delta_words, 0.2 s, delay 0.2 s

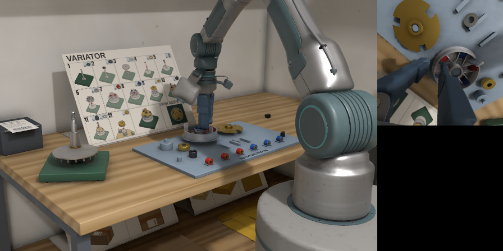R 51 411 1406, 0 100 0, -31 0 -95, 24. Base. Camera 460, 0 28 96, 100 -1 0

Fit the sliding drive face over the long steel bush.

R right 0 close 24
